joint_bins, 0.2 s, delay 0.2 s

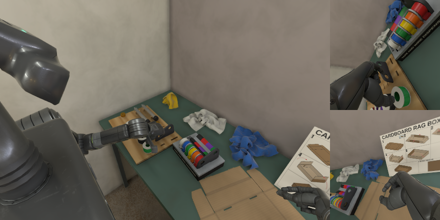R joints 31 45 -16 96 74 -68 49, 519 -237 210, -5 78 -62, 95 -14 -26, 3, tips 15 33 124, 16 60 125, 6 44 74, -10 40 66, -21 39 60. L joints 7 37 -23 128 0 -92 24, 392 295 98, 3 40 -91, -100 2 -2, 44, tips 15 -6 124, 15 -88 126, 7 -44 74, -10 -40 66, -21 -39 60. Torso joints 379. Base. Camera 71 -235 741, 48 64 -60, 79 -61 -3

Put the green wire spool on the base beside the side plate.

128 128 128 128 128 128 128 9 128 128 128 128 128 128 128 128 128 128 128 128 128 128 128 127 126 116 121 107 121 127 119 128 128 128 128 128 128 128 128 128 128 128 128 128 128 128 128 128 128 128
